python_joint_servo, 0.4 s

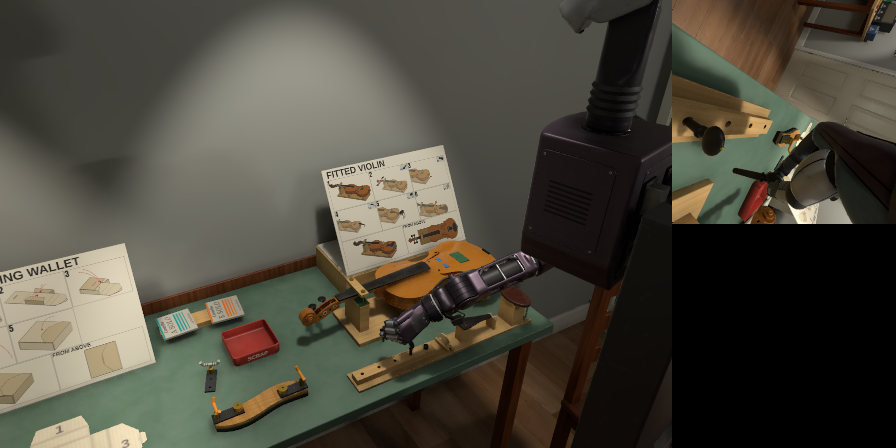R joints 19 22 -75 90 -5 -19 -48, 392 90 88, 85 21 -48, -35 91 -22, 0, tips 13 29 105, 14 44 106, 6 37 56, -8 34 50, -18 34 45. Torso joints 879. Base. Camera -254 787 903, 66 -57 -49, -65 -76 -1
arm.servo_j([0.335, 0.382, -1.302, 1.565, -0.087, -0.332, -0.844])
arm.gripper.move(0.000)
arm.move_thumb(0.013, 0.029, 0.105)
arm.move_index(0.014, 0.044, 0.106)
arm.move_middle(0.006, 0.037, 0.056)
arm.move_ring(-0.008, 0.034, 0.050)
arm.move_little(-0.018, 0.034, 0.045)
torso.move(0.879)
base.move(0.000, 0.000, 0.000)

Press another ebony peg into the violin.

arm.servo_j([0.506, 0.306, -1.475, 1.479, -0.072, -0.499, -1.074])
arm.move_thumb(0.014, 0.037, 0.103)
arm.move_index(0.015, 0.037, 0.103)
